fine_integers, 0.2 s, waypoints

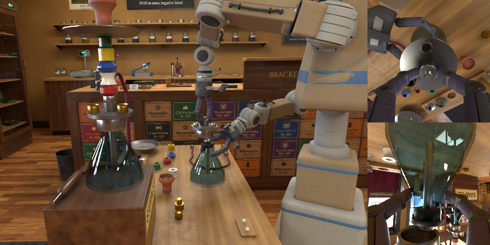R 403 140 120, 44 77 -46, -86 50 0, 49, tips 0 -34 146, 0 32 146. L 421 142 241, 0 0 -100, 5 100 0, 22, tips 0 19 145, 0 -20 146. Base. Camera -4 1048 462, 48 -85 -22, -87 -49 -1
40327,13978,11990,-10543,18347,6405,4880,0,-3360,14570,0,3180,14607,42124,14197,24084,-793,-31403,5,2216,0,1870,14522,0,-2006,14628,0,0,0

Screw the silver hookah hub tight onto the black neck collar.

40265,13953,11743,-10569,18385,6391,3372,0,-572,13730,0,-833,12996,41091,14282,23833,-773,-31283,105,768,0,-1655,12465,0,3000,11135,-13,12,3
